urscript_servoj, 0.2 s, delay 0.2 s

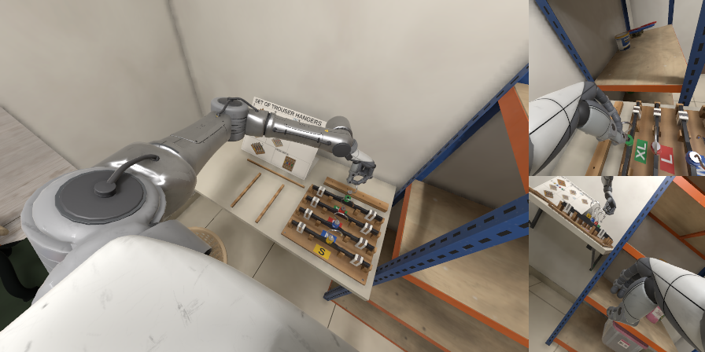R joints -1 59 -117 91 -83 -95 149, 98 -330 812, 49 5 -87, 87 7 50, 26, tips 15 30 134, 25 71 135, 6 72 136, -11 72 131. L joints 67 37 -75 92 80 -42 17, 651 -29 1042, -22 -17 -96, -59 81 -1, 0, tips 18 -43 122, 20 -56 124, 7 -48 68, -11 -46 61. Torso joints 899. Base. Head 33 51. Camera 118 40 1592, 53 35 -78, 55 -84 0
servoj([-0.0240, 1.0271, -2.0374, 1.5946, -1.4532, -1.6654, 2.5934]) # right
rq_move(192) # right
set_thumb([0.015, 0.030, 0.134]) # right
set_index([0.025, 0.071, 0.135]) # right
set_middle([0.006, 0.072, 0.136]) # right
set_ring([-0.011, 0.072, 0.131]) # right
servoj([1.1667, 0.6391, -1.3027, 1.6119, 1.3957, -0.7255, 0.2974]) # left
rq_move(255) # left
set_thumb([0.018, -0.043, 0.122]) # left
set_index([0.020, -0.056, 0.124]) # left
set_middle([0.007, -0.048, 0.068]) # left
set_ring([-0.011, -0.046, 0.061]) # left
set_torso([0.899])
set_base([0.000, 0.000, 0.0000])
set_head([0.5770, 0.8881])

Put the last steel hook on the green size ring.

servoj([1.1646, 0.6355, -1.3039, 1.6085, 1.3927, -0.7236, 0.2973]) # left
rq_move(254) # left
set_thumb([0.018, -0.048, 0.120]) # left
set_index([0.020, -0.053, 0.122]) # left
set_base([0.000, 0.000, -0.0003])
